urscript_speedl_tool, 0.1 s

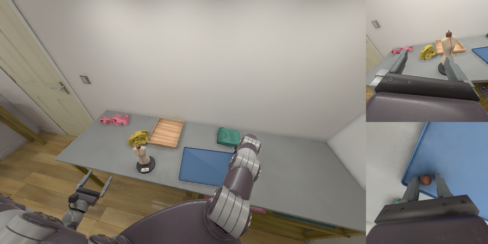R 437 894 523, 0 100 0, -84 0 -54, 42. L -433 649 270, 13 7 99, 92 36 -15, 94. Base. Head -18 43. Camera 916, 0 69 72, 100 0 0

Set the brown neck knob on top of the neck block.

speedl(in_tool([0.001, 0.001, -0.004, 0.02, -0.03, 0.00]), a=5) # right
rq_move(141) # right
speedl(in_tool([0.000, 0.000, 0.000, 0.00, 0.00, 0.00]), a=5) # left
rq_move(0) # left
set_base([0.000, 0.000, 0.00])
set_head([0.00, 0.00])
